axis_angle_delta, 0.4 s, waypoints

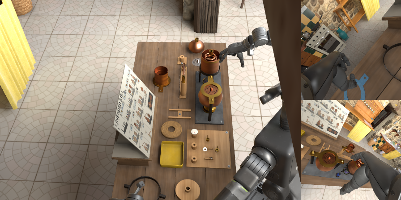R 481 -233 323, 3 2 -100, 94 34 3, 96, tips 15 -12 123, 24 106 124, 6 107 126, -10 40 66, -21 39 59. L 428 693 112, 0 -1 -100, -95 -31 0, 16, tips 17 -25 106, 17 -69 108, 6 -43 74, -10 -40 66, -21 -39 60. Base. Camera -198 1038 1636, 48 -46 -75, -74 -68 -5

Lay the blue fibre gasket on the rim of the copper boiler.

right position: 0.0 0.0 0.0; thumb: 0.0 0.0 0.0; index: 0.0 0.0 0.0; middle: 0.0 0.0 0.0; ring: 0.0 0.0 0.0; little: 0.0 0.0 0.0
left position: -1.4 6.7 -5.8; rotation: 0.25 -0.10 0.96 1.5; gripper: 1.6; thumb: 0.0 0.0 0.0; index: -0.1 -0.1 0.0; middle: 0.0 0.0 0.0; ring: 0.0 0.0 0.0; little: 0.0 0.0 0.0
base: 0.0 0.0 0.0
